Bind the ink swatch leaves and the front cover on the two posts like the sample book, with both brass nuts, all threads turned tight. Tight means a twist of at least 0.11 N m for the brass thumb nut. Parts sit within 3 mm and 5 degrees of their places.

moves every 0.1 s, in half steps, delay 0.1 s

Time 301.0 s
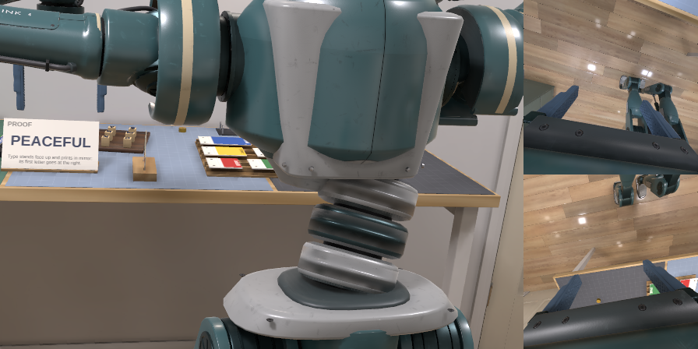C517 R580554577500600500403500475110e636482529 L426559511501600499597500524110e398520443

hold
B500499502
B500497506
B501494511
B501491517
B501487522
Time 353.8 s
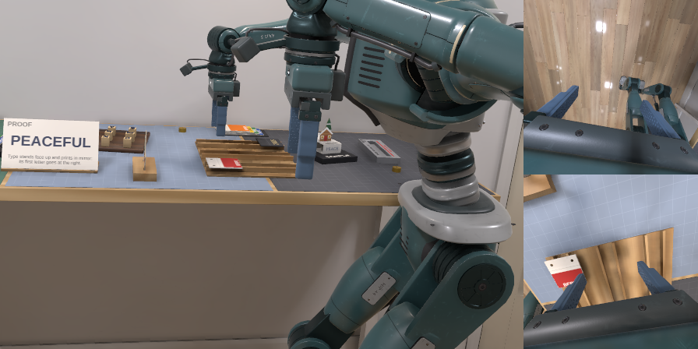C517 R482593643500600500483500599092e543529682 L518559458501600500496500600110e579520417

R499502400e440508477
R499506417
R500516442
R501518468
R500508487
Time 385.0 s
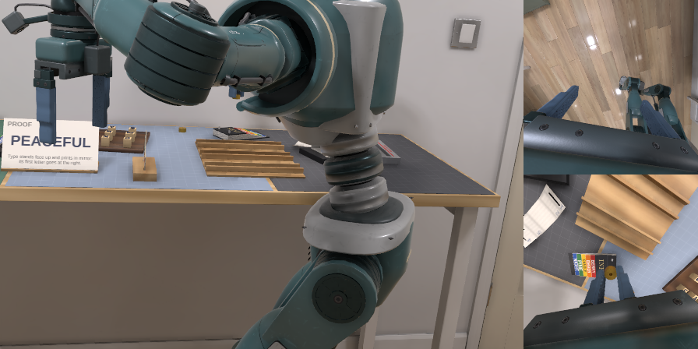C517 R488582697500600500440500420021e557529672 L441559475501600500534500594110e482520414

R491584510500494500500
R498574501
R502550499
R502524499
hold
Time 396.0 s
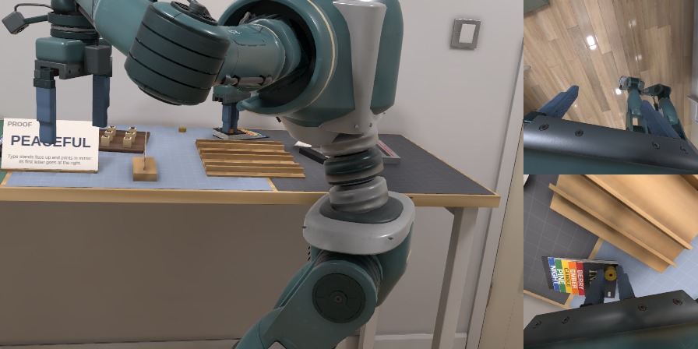C517 R488604697500600500425500434021e556533672 L441559475501600500534500594110e482520414

R500504500500614500500
R500504500500614500500
R498502501499616498500
R498504501499616498500
R500504500502616499500
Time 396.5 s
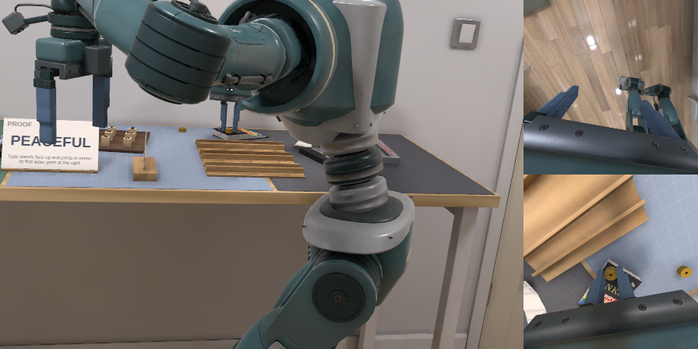C517 R487604697500600500407500536021e556533672 L441559475501600500534500594110e482520414

R501504502502614499500
R501504502499614498500e497492503
R501504502499616498500
R501504502500610500500
R503504501500584500500
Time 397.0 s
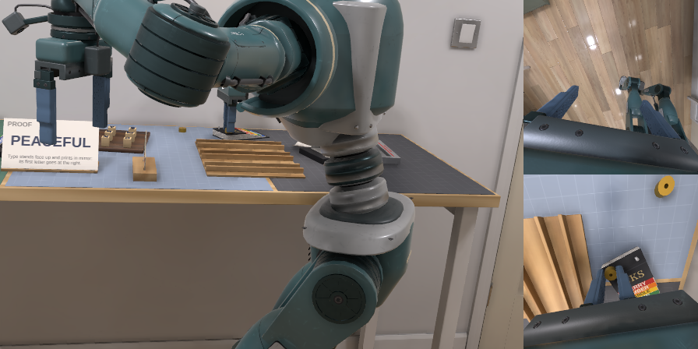C517 R487604697500600500488500599021e556532672 L441559475501600500534500594110e482521414

R503504501499554498500
R503504501499540498500
R503504501499538498500
R503504501500538500500
R503504501500544500500
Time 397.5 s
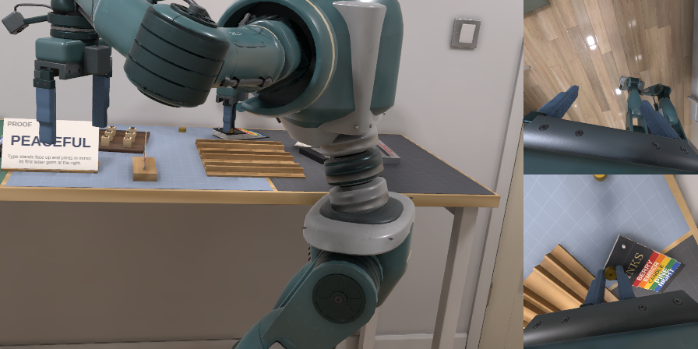C517 R487604697500600500537500593021e556532672 L441559475501600500534500594110e482521414

R503504501499570498500
R503504501499598498500
R503504501499612498500
R504504500499614498500
R504504500501616497500
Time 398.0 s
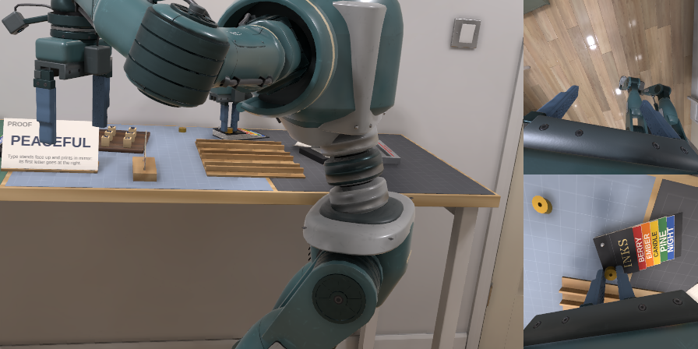C517 R487604698500600500593500536021e556533672 L441559475501600500534500594110e482521414

R504504499501616497500
R504504499499614498500
R504504499499614498500
R504504499499616498500
R504504499499616498500
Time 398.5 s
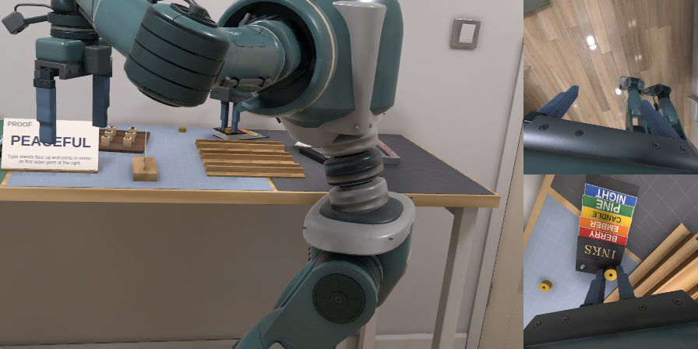C517 R488604698499600500575501434021e556533672 L441559475501600500534500594110e482521414

R501504497499614498500
R501504497499606498500
R501504497499568498500
R502504499499524498510
hold
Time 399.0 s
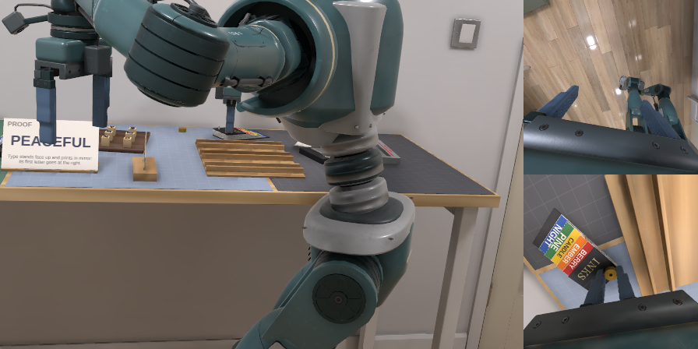C517 R488604697500600501500501400021e556533672 L441559475501600500534500594110e482521414

hold
hold
R499500498500490500500
R500498500500450500500
R500498500500408500500
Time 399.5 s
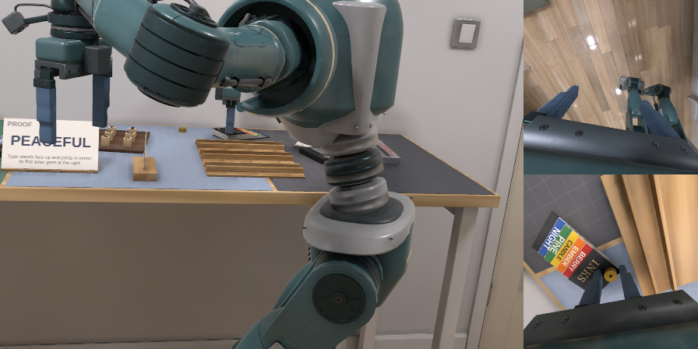C517 R488605697500600500508500400031e556533672 L441559475501600500534500594110e482521414

R500500500498390501500e499490503
R500500500498386501500
R499498503501386502500
R502500499500386500500
R500500500500384500500
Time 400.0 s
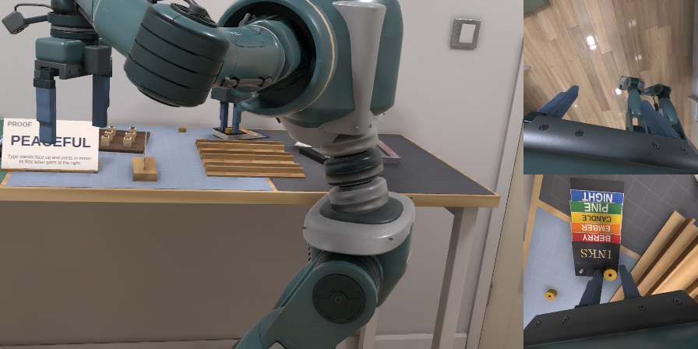C517 R488604697500600500590500457031e556532672 L441559475501600500534500594110e482521414

R500500500500384500500
R500500500500386500500
R500500500498386501500
R500500500498384501500
R500500500500386500500
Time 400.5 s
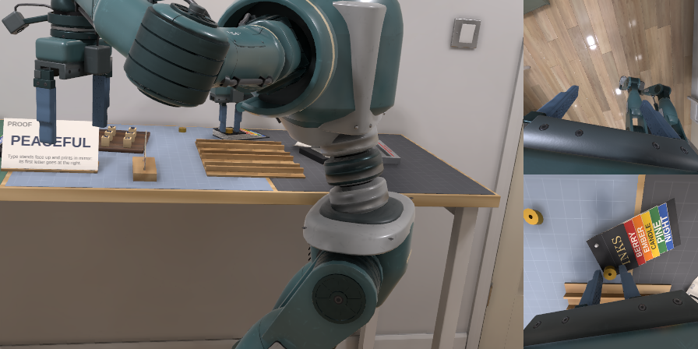C517 R488604697500600500580500560031e556533672 L441559475501600500534500594110e482521414

R498498501501386502500
R498498501498384501500
R500500500500384500500
R500502500500386500500
R500500500498386501500
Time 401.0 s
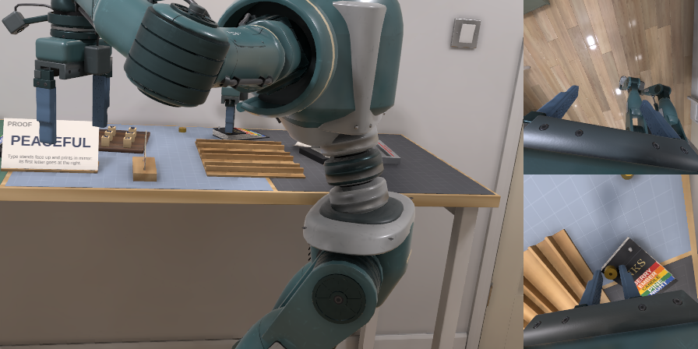C517 R488604697500600500483500598031e556533672 L441559475501600500534500594110e482521414

R500498500498384501500
R500500500501384502500
R500500500500386500500
R500500500500386500500
R498500501498386501500e498494501
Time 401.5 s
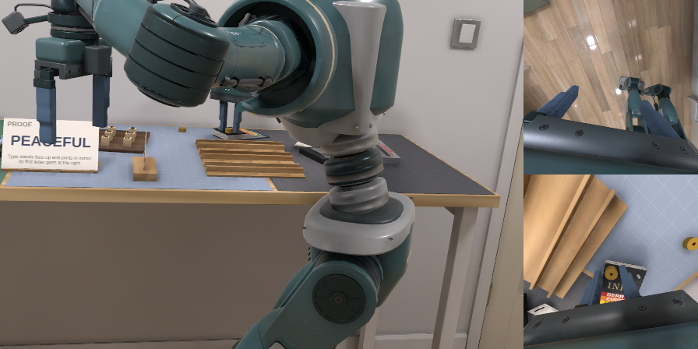C517 R488604697500600500405500530031e556533672 L441559475501600500534500594110e482521414

R500498500498386501500
R500498500500384500500
R500500500500384500500
R500500500500394500470
R500500500500434500500
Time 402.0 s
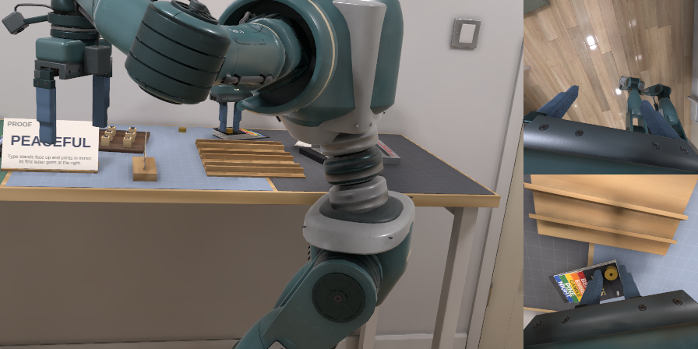C517 R487604697500600500429500429031e556533672 L441559475501600500534500594110e482520414

hold
hold
R500500500500500500500
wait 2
R500502500500548500500
R500504500500598500500
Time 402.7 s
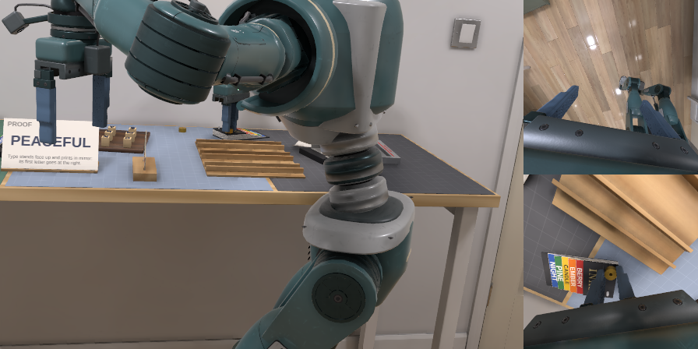C517 R487604697500600500440500420021e556533672 L441559475501600500534500594110e482520414

R500504500500614500500
R500504500500616500500
R501504502500616500500
R501504502500614500500
R501506502500614500500
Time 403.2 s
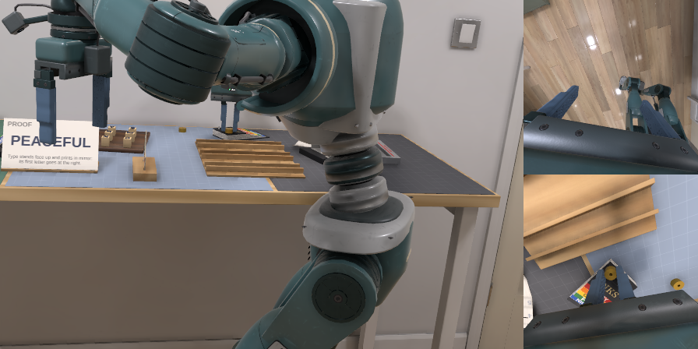C517 R487604697500600500401500515021e556533672 L441559475501600500534500594110e482520414

R501506502499616498500
R501506502499616498500e497492503
R501506502501614497500
R501506502501616497500
R503506501500616500500
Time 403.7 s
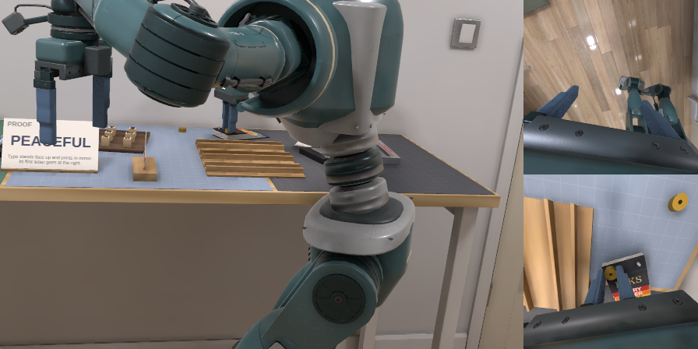C517 R487604697500600500468500595021e555532672 L441559475501600500534500594110e482521414

R503506501500616500500
R503506501499616498500
R503506501499614498500
R503506501501608497500
R503506501499584498500
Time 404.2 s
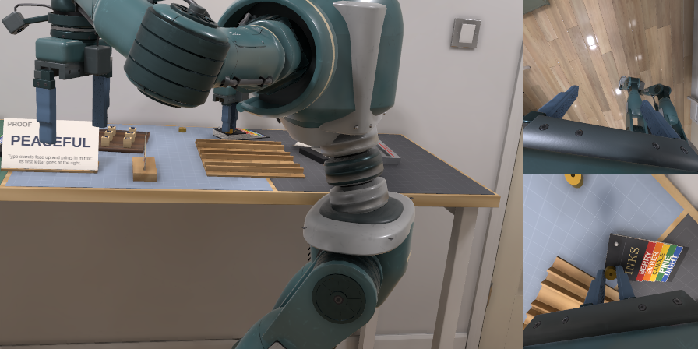C517 R487604698499600500569500573021e556533672 L441559475501600500534500594110e482521414

R502506499499554498500
R502506499499540498500
R502506499499538498500
R502506499499538498500
R502506499499544498500
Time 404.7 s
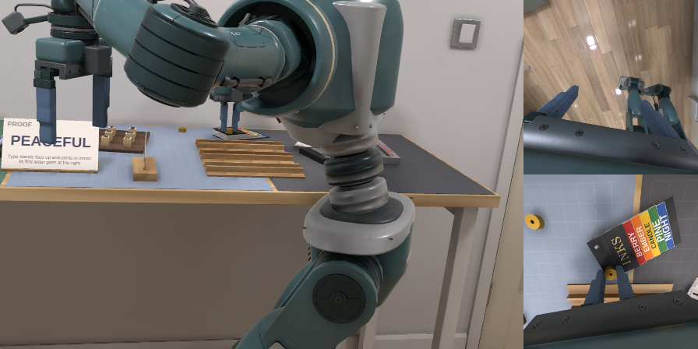C517 R487604698500600500595500531021e556533672 L441559475501600500534500594110e482521414

R502506499499570498500
R502506499501594497500
R502506499499580498500
R502506499499552498500
R502506499499540498500
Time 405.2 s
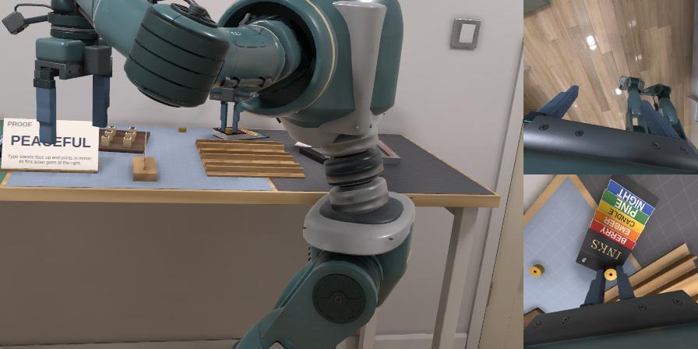C517 R487604698499600500594501466021e556533672 L441559475501600500534500594110e482521414

R502506499499538498500
R502506499499538498500
R502506499499544498500
R502506499499570498500
R502506499499598498500
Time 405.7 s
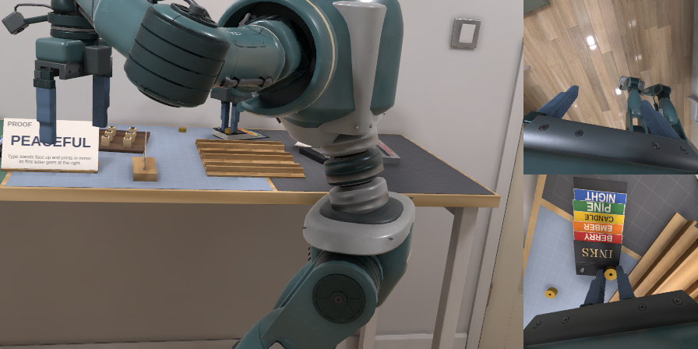C517 R487604698500600500572501431021e556533672 L441559475501600500534500594110e482521414

R501506497499612498500
R501506497499608498500
R502506499499568498500
hold
hold
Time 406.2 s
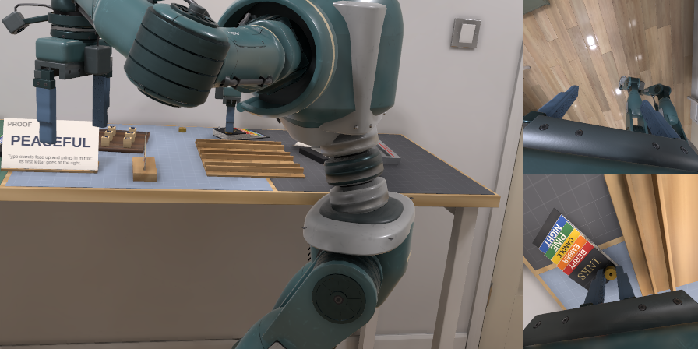C517 R488604697500600501500501400021e556533672 L441559475501600500534500594110e482521414

hold
hold
R500506500499500498510
hold
hold
hold
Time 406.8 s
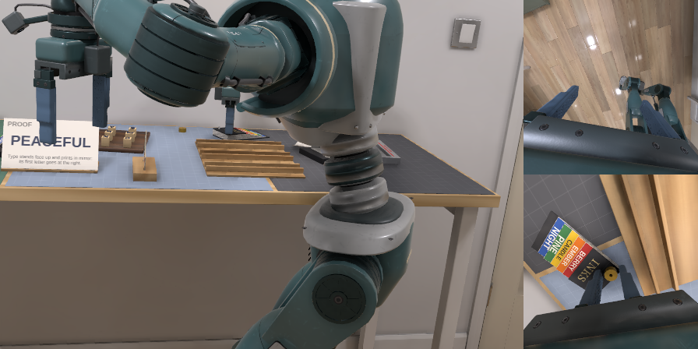C517 R488605698500600500499500400031e556534672 L441559475501600500534500594110e482521414

R499500498500490500500
R500500500500450500500e500494500
R500500500498408501500
R500498500498390501500
R500500500501386502500
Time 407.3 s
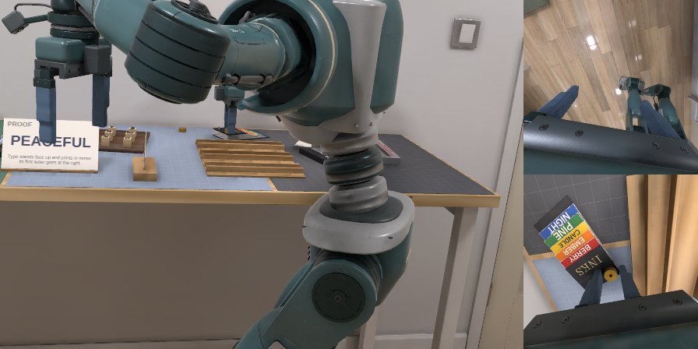C517 R488605697500600500545500411031e556533672 L441559475501600500534500594110e482520414

R500500500501384502500
R500500500500384500500
R500498500500386500500
R500498500500386500500
R500500500500384500500
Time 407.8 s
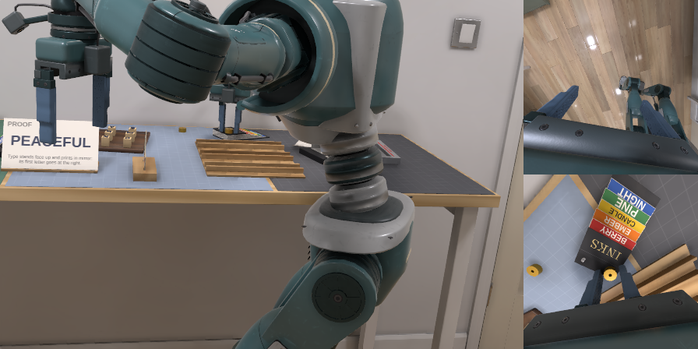C517 R488604697500600500600500499031e556533672 L441559475501600500534500594110e482520414

R500500500498384501500
R500500500498386501500
R500500500500386500500
R500500500500384500500e499492503
R500500500498384501500
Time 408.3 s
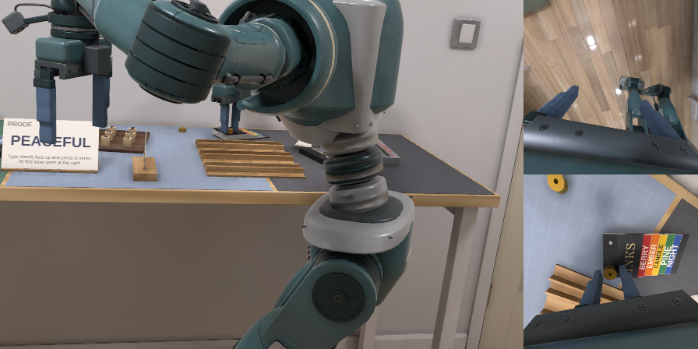C517 R488605697501600500547500588031e556533672 L441559475501600500534500594110e482520414

R500498500499386503500
R502500499500386500500
R500500500500386500500
R500500500500386500500
R500500500500386500500
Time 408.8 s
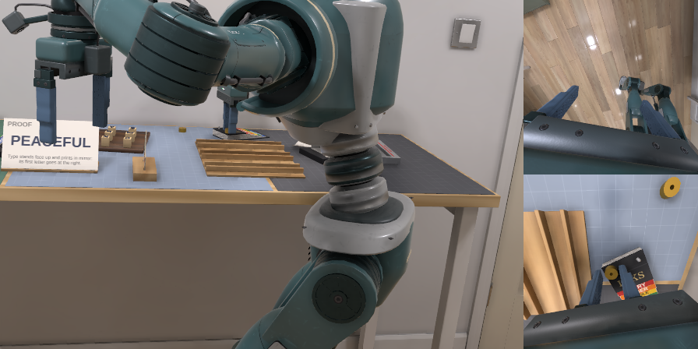C517 R488604697500600500443500582031e556533672 L441559475501600500534500594110e482520414

R500500500498384501500
R500500500498384501500
R500498500500384500500
R500498500500384500500
R501500502498386501500
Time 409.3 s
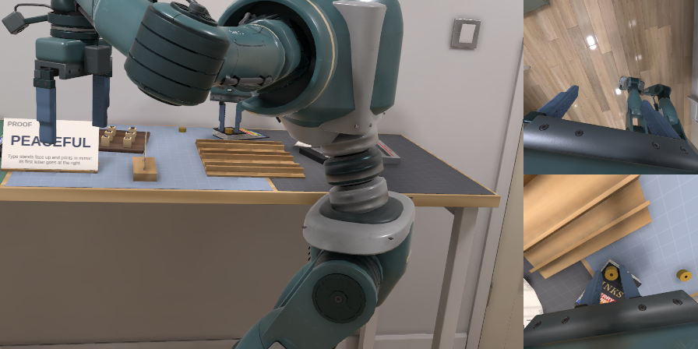C517 R488604697500600500401500487031e556533672 L441559475501600500534500594110e482520414

R500500500498386501500
R500500500501394502470
R500500500501434502500
R500500500500476500500
hold
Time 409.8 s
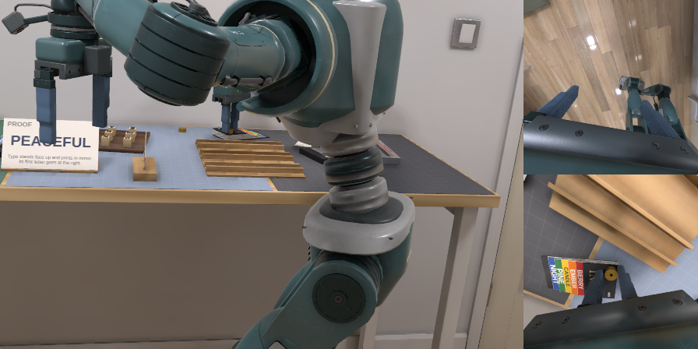C517 R488604697500600500444500417021e556533672 L441559475501600500534500594110e482520414

hold
hold
R498502501500550500500
R498504501500598500500
R500504500499612498500e496496501
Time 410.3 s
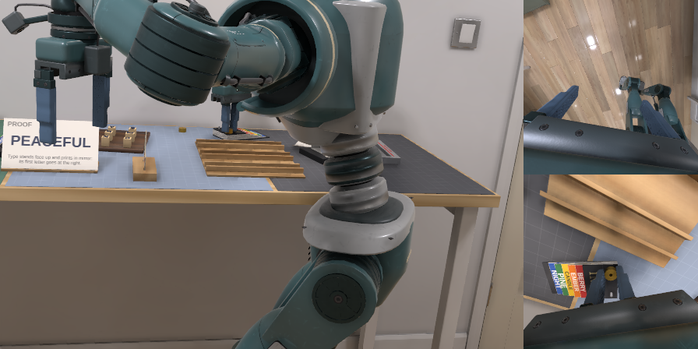C517 R487604697500600500418500442021e556533672 L441559475501600500534500594110e482520414

R500504500499614498500
R500504500501616497500
R501504502501616497500
R501504502500614500500
R501504502500614500500
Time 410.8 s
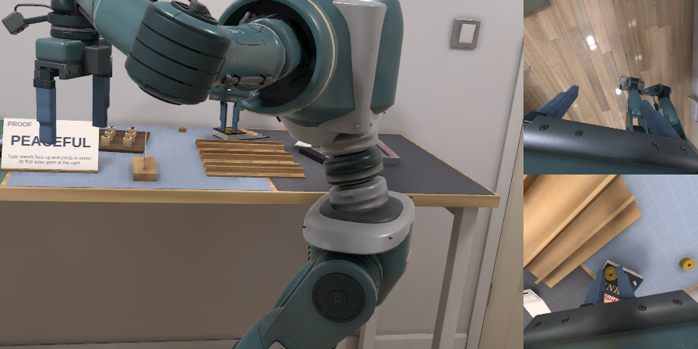C517 R487604697500600500411500546021e556533672 L441559475501600500534500594110e482520414

R501504502499616498500
R501504502501616497500
R501504502501614497500
R501504502499614498500
R503504501500616500500
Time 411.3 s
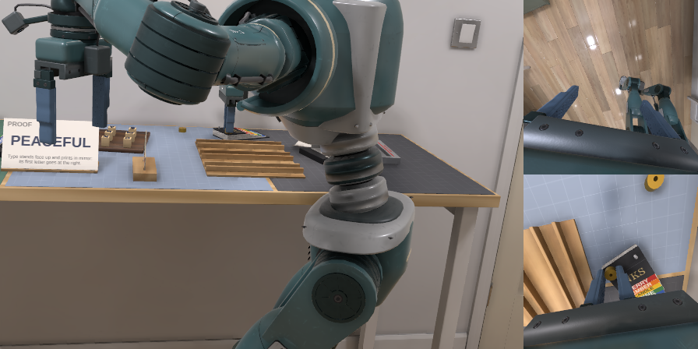C517 R487604698500600500500500600021e555534672 L441559475501600500534500594110e482520414

R503504501500614500500
R503504501499614498500e499492503
R503504501499616498500
R503504501499616498500
R504504499501614497500
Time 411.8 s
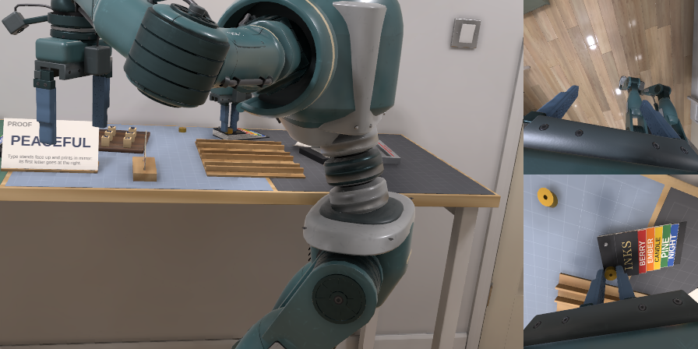C517 R487604698500600500589501545021e555533672 L441559475501600500534500594110e482521414

R504504499501614497500
R504504499499614498500
R504504499499614498500
R501504497499616498500
R501504497499616498500
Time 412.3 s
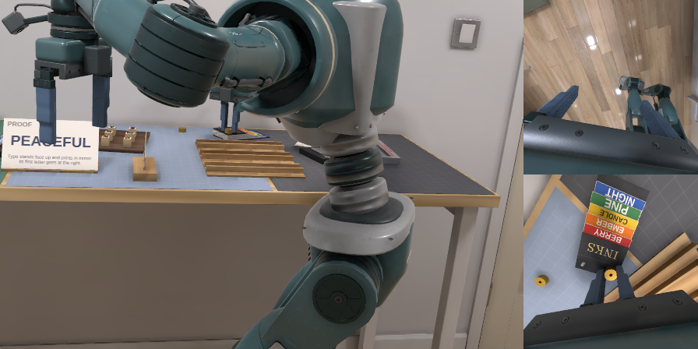C517 R488604698499600500582501442021e556533672 L441559475501600500534500594110e482521414

R501506497499616498500
R501506497499614498500
R501506497499606498500
R501506497499566498500
R499504498500524500510
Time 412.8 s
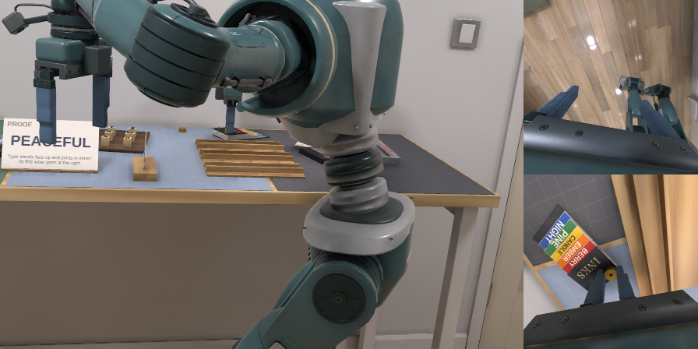C517 R488604698500600501501501400021e556533672 L441559475501600500534500594110e482521414

hold
R502504499
hold
R500500500499492498500
R500500500500452500500
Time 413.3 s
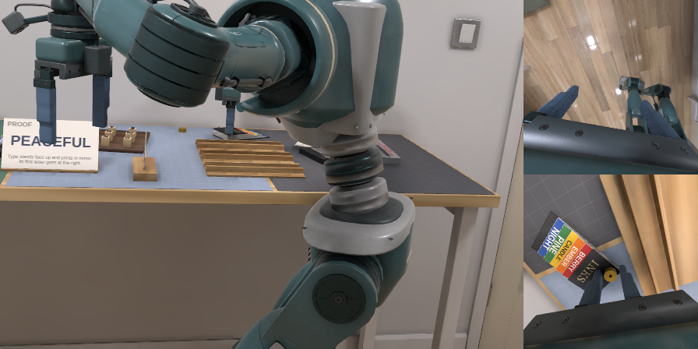C517 R488605697500600500502500400031e556533672 L441559475501600500534500594110e482521414

R498500501498412501500
R500498500498396501500
R500498500500392500500
R500498500500390500500
R498500501500392500500e498494501
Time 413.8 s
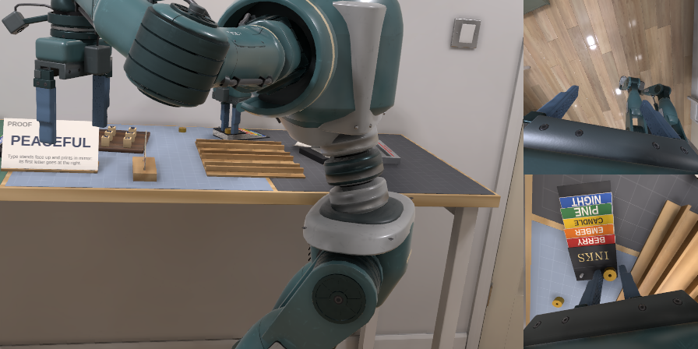C517 R488605698500600500582500443031e556534672 L441559475501600500534500594110e482521414

R500500500501392502500
R500498500499390503500
R500500500498390501500
R498500501500392500500
R500500500500392500500
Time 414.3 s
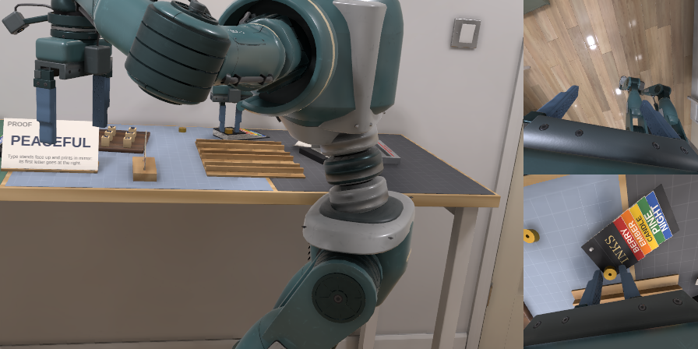C517 R487605698500600500591500541031e556533672 L441559475501600500534500594110e482520414

R500498500500392500500
R500498500500390500500
R500500500500390500500
R500500500498392501500
R500500500498392501500
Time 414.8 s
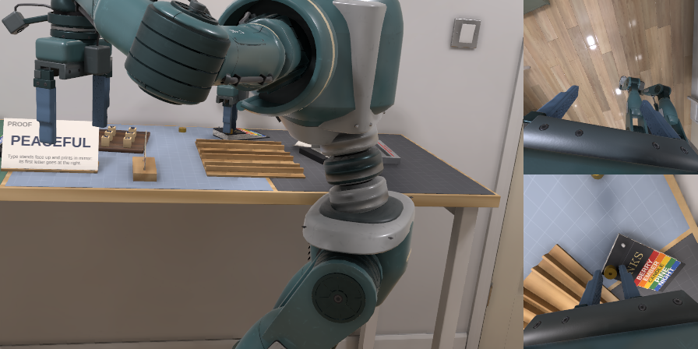C517 R488604698500600500511500599031e556533672 L441559475501600500534500594110e482520414

R500500500501390502500
R498498501501398502470
R498498501500438500500
R500500500
R500500500500496500500
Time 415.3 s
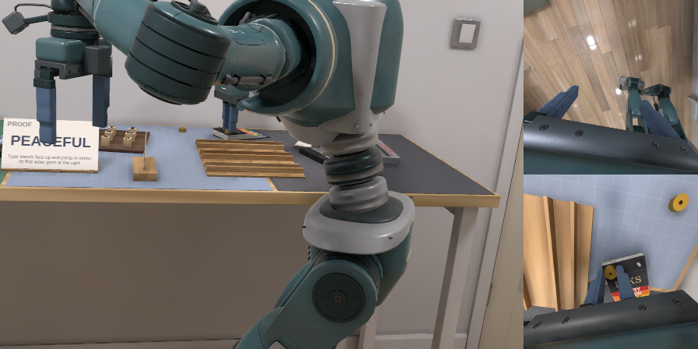C517 R487604698500600501445500584021e556533672 L441559475501600500534500594110e482520414

hold
hold
R500502500500508500500
R500506500500540500500
R500512500500576500500
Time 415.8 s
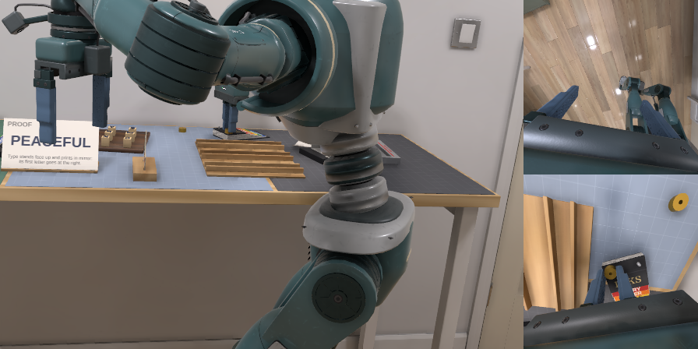C517 R487604698500600501456500590021e556533672 L441559475501600500534500594110e482520414

R500514500500592500500
R500514500500594500500
R500514500499594498500
R500514500499594498500
R500514500500596500500
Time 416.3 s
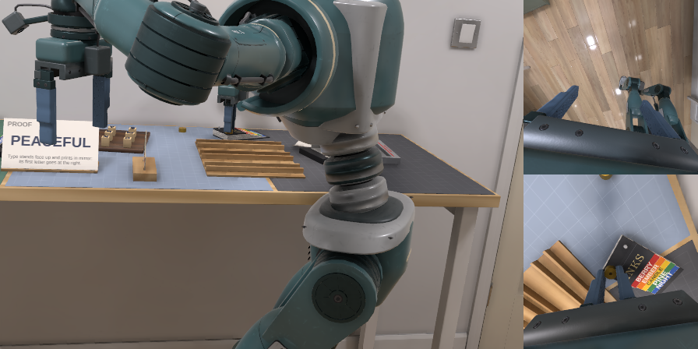C517 R487604698500600500541500591021e556534672 L441559475501600500534499594110e482520414

R500514500500596500500
R500514500499594498500
R500514500499584498500
R500514500500572500500
R500514500500560500500
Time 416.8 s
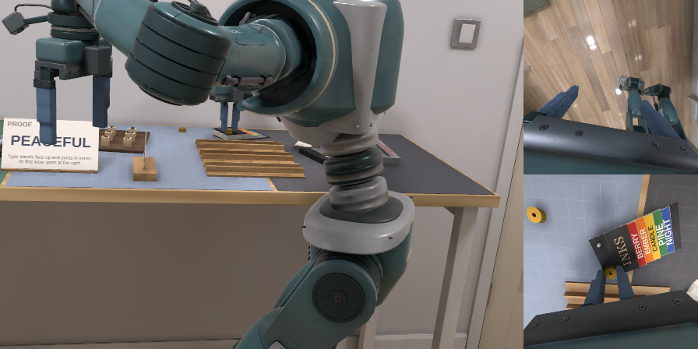C517 R487604698500600500594500533021e556534672 L441559475501600500534499594110e482520414

R502514499499550498500
R502514499499544498500
R502514499499540498500
R502514499499538498500
R502514499499534498500
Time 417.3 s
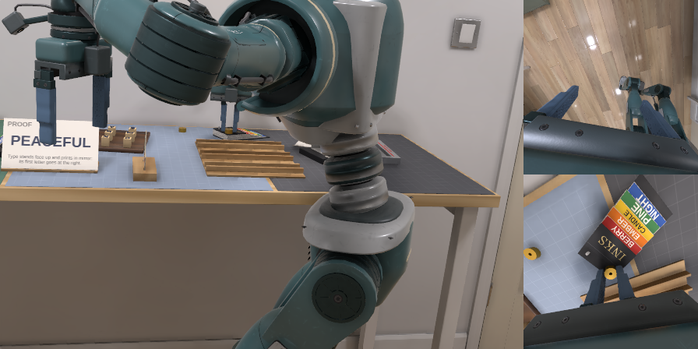C517 R487604698500600500600500493021e556534672 L441559475501600500534499594110e482520414

R502514499499526498500
R502514499499518498500
R502514499499512498500
R501502502500496500500
hold
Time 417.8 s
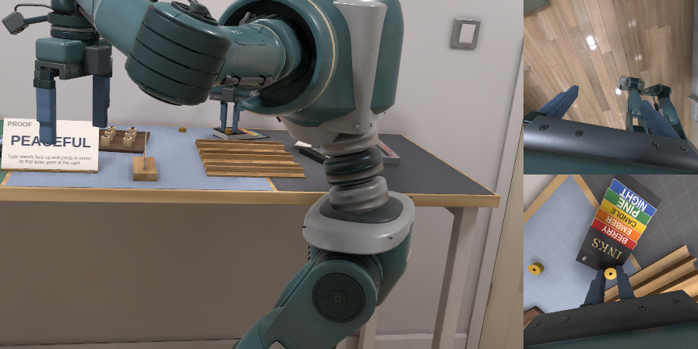C517 R487604698500600500598500481021e556534672 L441559475501600500534500594110e482520414

hold
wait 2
R500500500
R500500500500500500516
hold
hold
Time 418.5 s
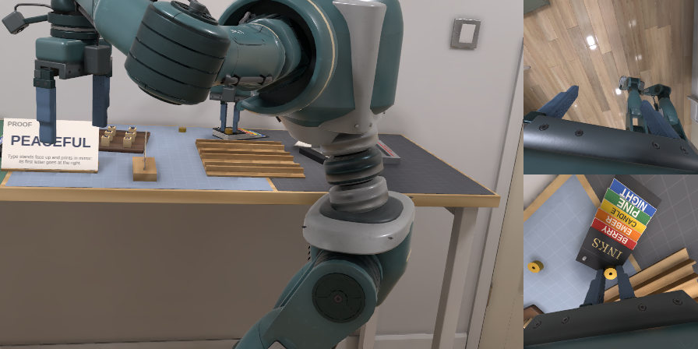C517 R487604698500600500598500482030e556534672 L441559475501600500534500594110e482520414

hold
R498496501
R496478501
R491460503
R480454510500494500500
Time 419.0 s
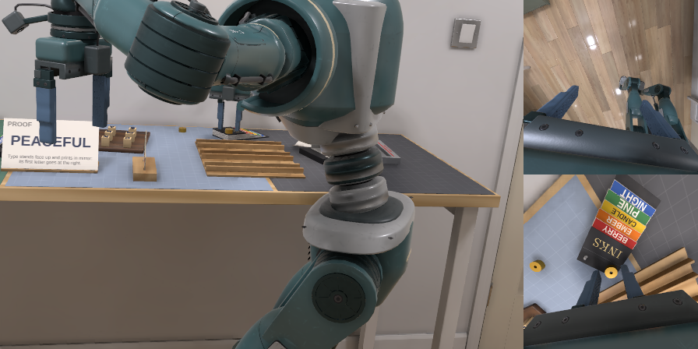C517 R487601698500600500598500482037e556534672 L441559475501600500534500594110e482520414

R469460514499484498506
R469476514500464500500
R474492512500446500500
R478498510500434500500
R476500511500428500500
